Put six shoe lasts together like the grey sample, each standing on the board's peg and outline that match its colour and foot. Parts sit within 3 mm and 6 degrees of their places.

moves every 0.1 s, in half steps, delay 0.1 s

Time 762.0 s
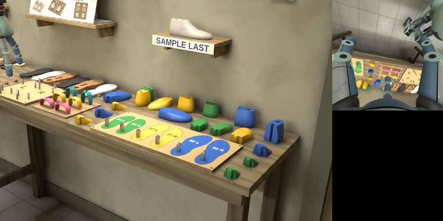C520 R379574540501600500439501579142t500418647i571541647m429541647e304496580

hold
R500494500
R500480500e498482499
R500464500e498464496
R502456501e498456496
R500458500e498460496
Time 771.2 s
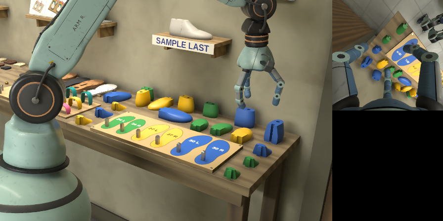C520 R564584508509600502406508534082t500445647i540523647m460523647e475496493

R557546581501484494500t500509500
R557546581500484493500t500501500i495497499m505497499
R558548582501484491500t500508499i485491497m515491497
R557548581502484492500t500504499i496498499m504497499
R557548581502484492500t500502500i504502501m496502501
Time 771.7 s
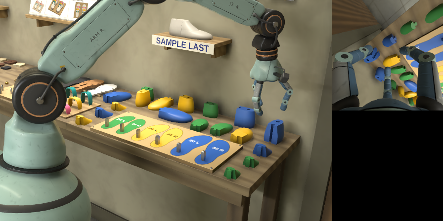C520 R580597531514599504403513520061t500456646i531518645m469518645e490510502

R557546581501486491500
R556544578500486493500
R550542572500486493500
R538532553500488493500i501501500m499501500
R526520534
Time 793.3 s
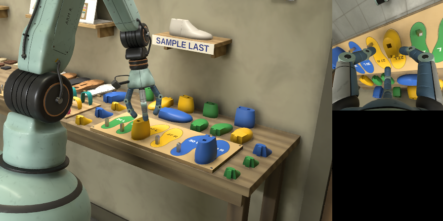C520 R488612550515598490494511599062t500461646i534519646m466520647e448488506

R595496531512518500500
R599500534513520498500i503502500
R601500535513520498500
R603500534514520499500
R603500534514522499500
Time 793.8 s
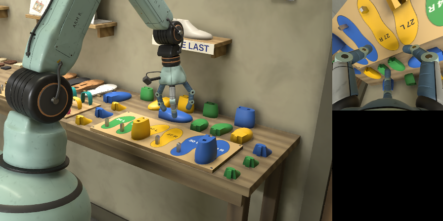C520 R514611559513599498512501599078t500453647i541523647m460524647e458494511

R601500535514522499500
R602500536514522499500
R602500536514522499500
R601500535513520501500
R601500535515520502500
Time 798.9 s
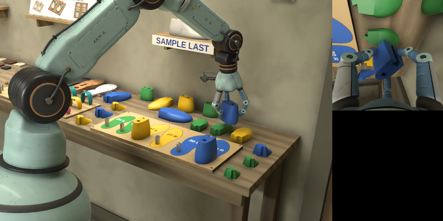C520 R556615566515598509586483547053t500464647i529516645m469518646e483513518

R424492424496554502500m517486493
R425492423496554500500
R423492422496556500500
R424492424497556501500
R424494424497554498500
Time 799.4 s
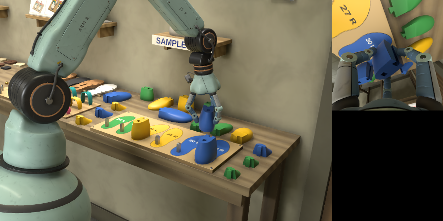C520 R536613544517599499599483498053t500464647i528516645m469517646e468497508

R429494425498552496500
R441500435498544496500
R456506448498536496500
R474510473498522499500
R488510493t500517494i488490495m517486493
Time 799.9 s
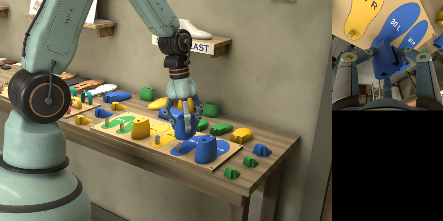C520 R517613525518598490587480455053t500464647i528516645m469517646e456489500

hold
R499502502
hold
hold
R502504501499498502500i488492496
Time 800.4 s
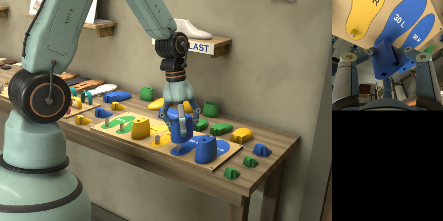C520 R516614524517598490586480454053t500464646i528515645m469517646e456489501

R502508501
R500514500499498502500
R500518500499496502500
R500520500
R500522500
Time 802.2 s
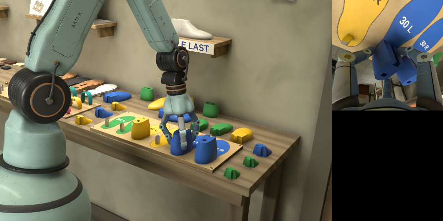C520 R517625525516598489588481456066t500457647i534519646m463520646e463493505

hold
R500494500t500501500
R500486500
R500470500
R500452500
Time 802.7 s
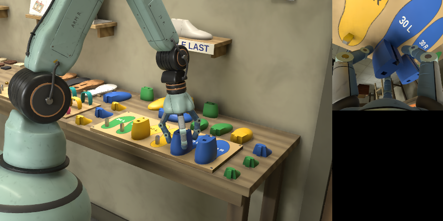C520 R517622525516598489588481456072t500456647i538522646m462522646e461492504

R497446510500498500500
R490452529502492501500
R480468553501482503500t500502500i498499500m502499500
R472486579498472503500t500507499i491495499m509495499
R466498596498466503500t500502500i497499500m503498500
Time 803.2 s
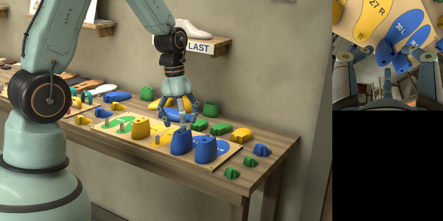C520 R513611533516598491592482465070t500457647i537521646m463522646e454489502

R463502604501462503500t500508498i490494498m510494498
R462504606501462503500t500499501i502501501m498501501
R460506606501462503500
R460506606501462503500t500497501
R461506607501460503500
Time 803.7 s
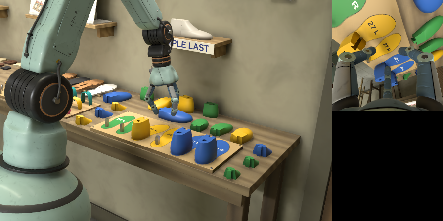C520 R503611562517599496599483499062t500460647i533519646m466520647e455493513

R461506607502460501500
R462508606500460500500
R464510607500458500500
R463510608500456500500
R464510607498458499500
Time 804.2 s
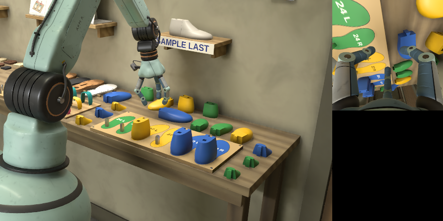C520 R494613589517599500593484533064t500460647i535520647m465520647e454500525

R462510606499458497500
R464510607499458497500
R467510606499458497500
R475510608503464499500
R488508609506472501500
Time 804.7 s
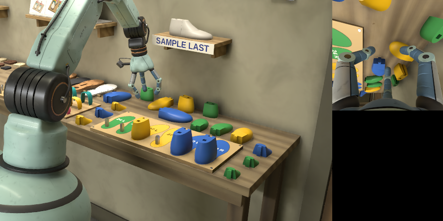C520 R484616618518598505572484568064t500460647i535520647m465520647e452514542

R503508607508480502500
R513506603510488503500
R516504586511494504500
R512504561510496503500
R508500533
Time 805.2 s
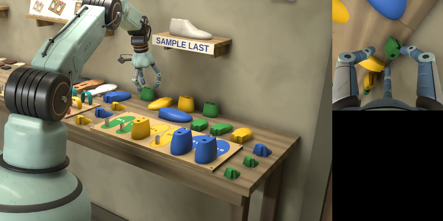C520 R484617647514598513560481578064t500460647i535520647m465520647e453537556

R503500514
R502500504503500499500
hold
hold
R500510500
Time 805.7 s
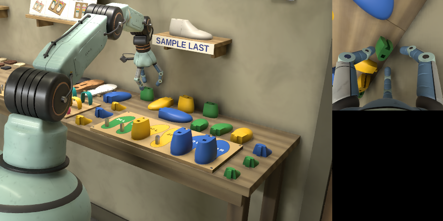C520 R485617651513598516559479578064t500460647i535520647m465520647e454543558

R500518500
R499526497
R499530497
R501530498
R500526500
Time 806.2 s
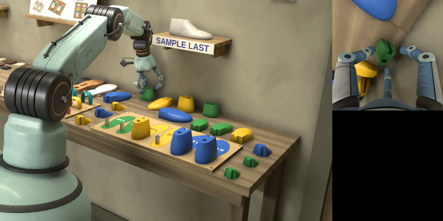C520 R485623651513598517559479578064t500460647i535520647m465520647e454544559

R500520500
R500514500
R500508500
hold
hold
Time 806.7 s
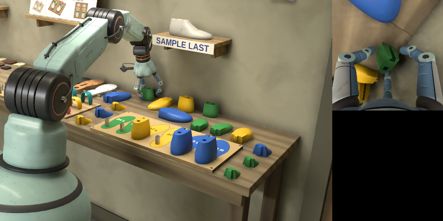C520 R485628651513598516559479578064t500460647i535520647m465520647e454546559

Rt500506500i495497500m505497500
Rt500512500i490494500m511494500
Rt500512500i490494500m511494500
Rt500505500i496498500m504497500
Rt500503498i496498498m504497497
Rt500508496i489494495m512492494
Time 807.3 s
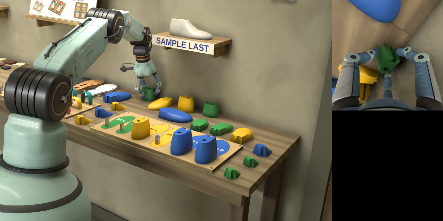C520 R485628651513598517559479578046t500470647i527516647m473516647e454546559

Rt500514494i483490492m518489491
Rm516490493
Ri487492494
hold
Ri488492495
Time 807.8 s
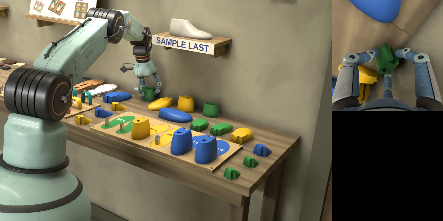C520 R485628651513598517559479578041t500470646i524514645m475515645e454546559

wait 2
R500492500
R500482500
R499466497502502501500
R496458491502504501500
R490460471499514502500i488491495m514490494
R481470447498526503500
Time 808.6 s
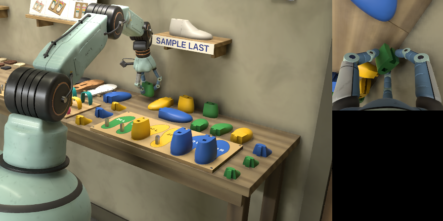C520 R484620649513598517561478576041t500470646i524514645m475515645e454538556

R473480425497538505500
R467488408497546505500
R463492398497550505500
R463492398495550504500
R463494398495550504500
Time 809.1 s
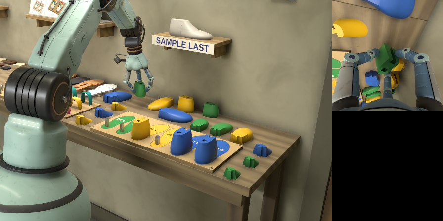C520 R477616629514598511585482550041t500470646i523514645m475514645e450518546

R465494400495552504500
R463494398493552503500
R463494398495550501500
R463494398496550500500i489491495m514489494
R465494400496552500500
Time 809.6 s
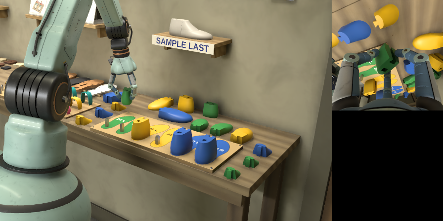C520 R467615601514599501599486506041t500470646i523514645m475514645e446502531

R465494402497552498500
R464496404495550497500
R472502418495542497500
R481508438497532498500
R487510467498518499500
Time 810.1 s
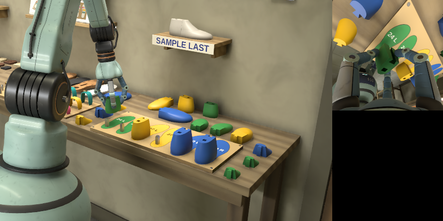C520 R457615572515599492590483459041t500470646i524513645m475514645e441491516

R491510488
R497506498497502501500
hold
R500500500
Rt500514495i490492496m513488494
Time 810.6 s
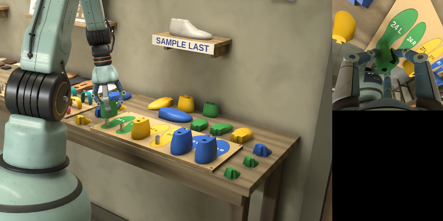C520 R455616570514598490587483454041t500470646i524513645m475514645e441492517

R500502500
R500504500502498501500
R500508500
R500512500
R500516500
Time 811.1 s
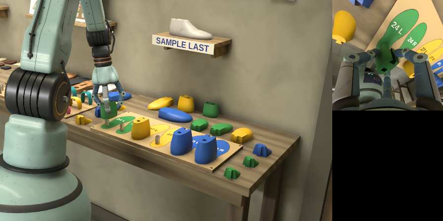C520 R455618569514599490588483455041t500470646i523512645m474514645e441492518

R500520500
R500522500
R500524500
R500524500502498501500
R500518500
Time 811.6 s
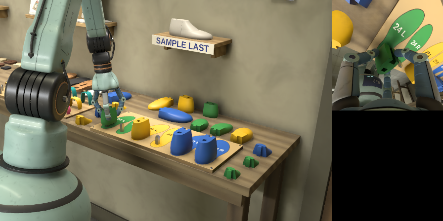C520 R455623570514599490588483455041t500470646i523512645m474513645e442494521

R500510500500500500500
R500504500
Rt499515494i491494496
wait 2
Rt500507497i496497498m507494497
Rt500499500i500499500m500499500
Rt500498500i502501500m498501500
Rt500496500i503502500m497502500
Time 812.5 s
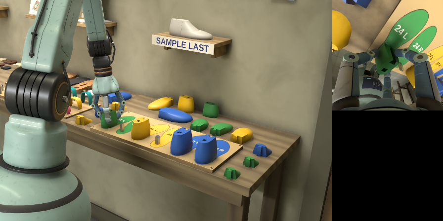C520 R455626570514599491588484455043t500469646i524512645m473514645e442495523

Rt500495500i507504500m495503500
Rt500494501i506505501m495503501
Rt500497501i505504501m497502501
Rm499502501
R500496500i502501501
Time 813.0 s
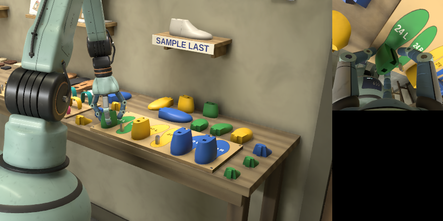C520 R455626570514599491588484455057t500463646i531518646m468518646e442495523

R500486500
R500470500
R500456500500498500500
R504450505500488500500t500492500i506504500m493504500
R513456510500474500500
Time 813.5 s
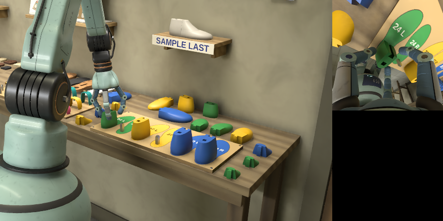C520 R455620570514599491588484455059t500463647i533518647m468519647e442493519

R520466514497460501500
R525474517496446500500i503502500
R527478521497438498500
R529480522498438496500
R529482522496438495500
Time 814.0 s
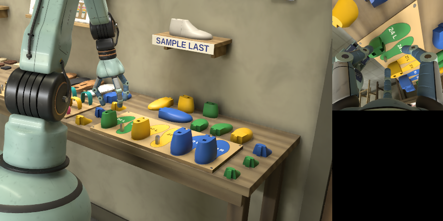C520 R461610574517598496598483495074t500455647i539522647m461523647e442490513

R529482522493436496500
R529488522494436494500
R530496520492438493500
R532500521491438492500
R531504523492438490500
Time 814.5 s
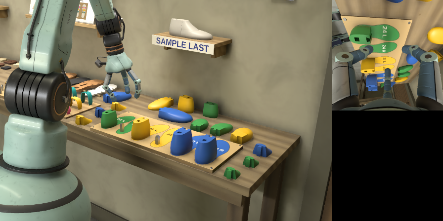C520 R469607580523597502583480552074t500455647i539523647m461523647e443490513

R531508523490440489500
R531508523488438488500
R531508523488438488500
R531510523486438489500
R531508523487440487500
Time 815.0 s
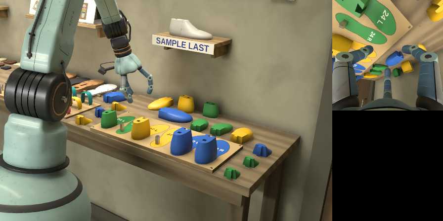C520 R479609587530595508531482593074t500455647i539523647m461523647e445493518

R531508523485440486500
R530508520485440486500
R531508523483440485500
R531508523483442485500
R531508523483442485500
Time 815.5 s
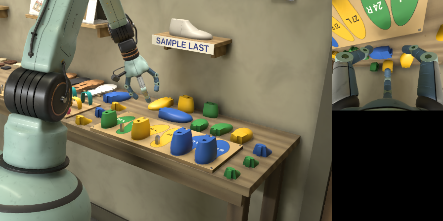C520 R487611593536593512479495598074t500455647i539523647m461523647e447496522

R531506523482442483500
R532508521481442481500
R531508523480442483500
R531508523478444482500
R531506523479444480500
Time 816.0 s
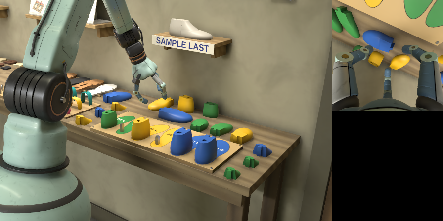C520 R495613599542589517432518571074t500455647i539523647m461523647e450500526

R528506524479444480500
R531508523477444479500
R531508523476446478500
R530508525476446478500
R530508525474446477500
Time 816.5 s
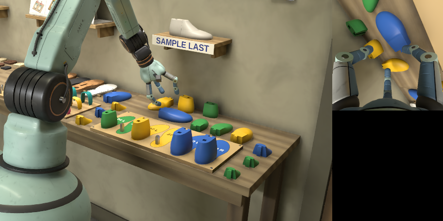C520 R505615606549585522413546516074t500455647i539523647m461523647e453505532

R531506523474446477500
R531506523474448477500
R529508522474450477500
R527508521474452477500
R524506519477460479500
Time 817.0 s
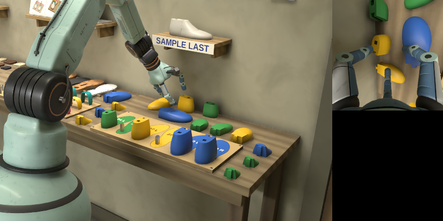C520 R512617612554580526427560466074t500455647i539523647m461523647e456509535

R516504512485472486500
R509502508491484492500
R503500502498494496500
R500500500
hold
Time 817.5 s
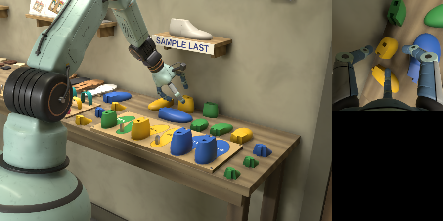C520 R516618615556578529445561443074t500455647i539523647m461523647e457511537

hold
R505508503
R510516506
R515522507
R516526508
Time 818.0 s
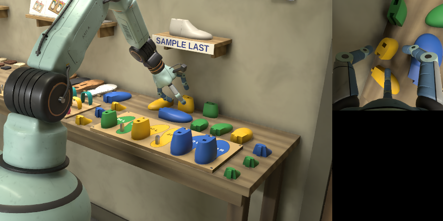C520 R517619616556577529445561443074t500455647i539523647m461523647e458513538

R515524509
R514522508
R512516507
R509512505
R505506503
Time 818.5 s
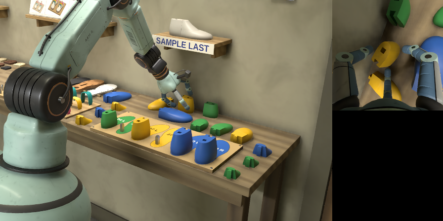C520 R521625618556577529445561443074t500455647i539523647m461523647e461518541

hold
hold
Rt500506500i495497500m505497500
Rt500512500i490494500m510494500
Rt500512500i490494500m510494500
Rt500510500i490494500m510494500
